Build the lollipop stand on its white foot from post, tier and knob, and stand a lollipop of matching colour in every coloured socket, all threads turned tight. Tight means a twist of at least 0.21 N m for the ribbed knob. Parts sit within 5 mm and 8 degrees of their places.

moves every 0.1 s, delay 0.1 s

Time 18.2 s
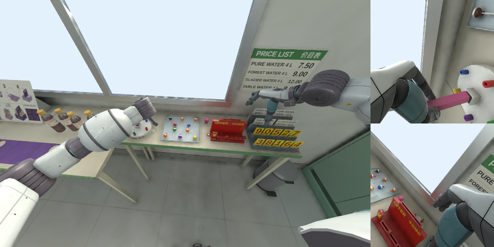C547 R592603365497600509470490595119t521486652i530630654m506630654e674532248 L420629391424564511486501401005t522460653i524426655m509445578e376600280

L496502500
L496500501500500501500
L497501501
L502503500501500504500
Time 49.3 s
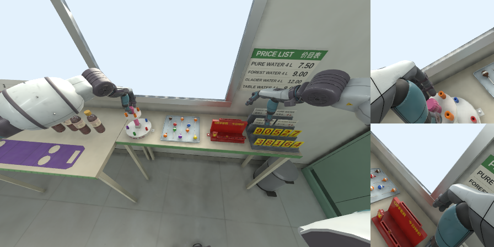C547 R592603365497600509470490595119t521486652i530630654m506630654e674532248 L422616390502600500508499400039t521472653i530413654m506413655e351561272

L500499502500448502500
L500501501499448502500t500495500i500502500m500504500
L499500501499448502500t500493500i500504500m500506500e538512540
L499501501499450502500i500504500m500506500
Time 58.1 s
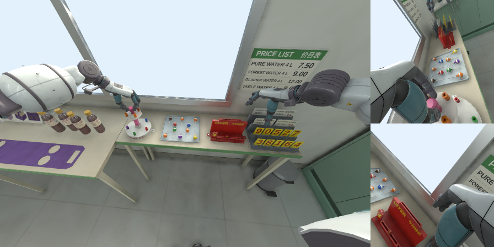C547 R592603365497600509470490595119t521486652i530630654m506630654e674532248 L421617390501600501403501476022t522463653i530421654m506420654e355551281

L500500501499554500500i500506499e544501547
L500500501499554500500t500491498
L500499501499549501500
L501499500499539501500t500492498e537495530
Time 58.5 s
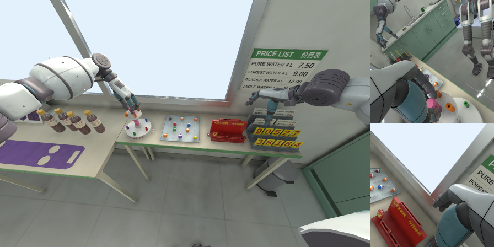C547 R592603365497600509470491595119t521486652i530630654m506630654e674532248 L420617390502600501413501549021t522462653i530421655m506420654e371553298

L500499500499522502500
L499499500499508502500t500493498
Lt500494499i499505499
L500500499i499504499
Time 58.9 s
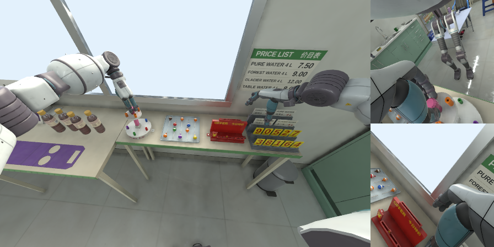C547 R592603365497600509470491595119t521486652i530630654m506630655e674532248 L420617390501600500429501571021t522462653i530421655m506420654e381552306

Lt500495499i500503499m500502500
Lt500498500i500501500m500501500
Lt500500499i501500500m500499500
Li500499500
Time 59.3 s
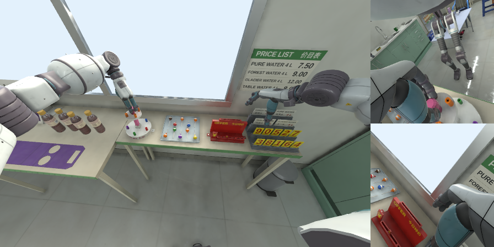C547 R592603365497600509470490595119t521486652i530630654m506630654e674532248 L420617390500600500429500571022t522463653i530421655m506420655e381552306

L500500500500498500500t500501500m500499500
L500500500500486500500t500501500i500499500m500499500
L500500500500472500500t500503500i500497500m500497500
L499500499500458500500t500506500i500493500m500493500e462503469
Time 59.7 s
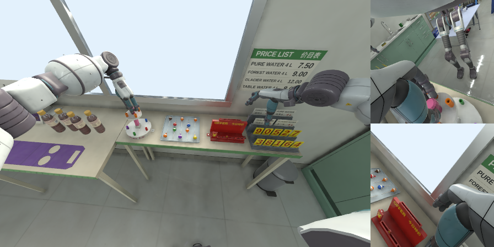C547 R592603365497600509470490595119t521486652i530630654m506630655e674532248 L420617390500600500421500561025t522465653i530419655m505419654e379552305

L500499499501449500500t500506500m500495500
L500499499501446499500m500497500e453498454
L501498499501447499500
L501498500501451498500e466485460
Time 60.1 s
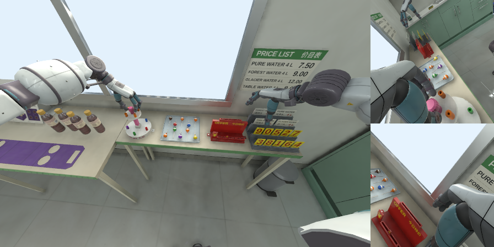C547 R592602365497600509470490595119t521486652i530630654m506630654e674532248 L421617390499600499400499495038t522471653i530413655m505413654e364552290

L502499500502457498500
L501499501502460499500
L501501500501464499500e485483481
L501499501501467499500
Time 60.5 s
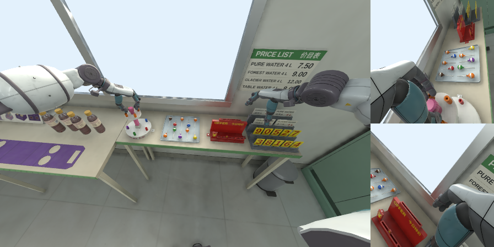C547 R592603365497600509470490595119t521486652i530630654m506630655e674532248 L421617390500600499421500438038t522471653i530413655m505413654e352547277

L501499500501469500500
L501500500501470500500
L501499501501470500500e496504494
L500500501501470500500e498521495
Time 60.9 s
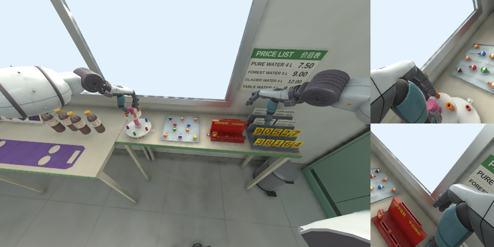C547 R592603365497600509470490595119t521486652i530630654m506630655e674532248 L422617390501600499455500411038t522471653i530413655m505413654e349540273

L500501501500468501500e501531498
L499499502500463501500e506538504
L500501501500457501500e513545511
L500502501500451501500
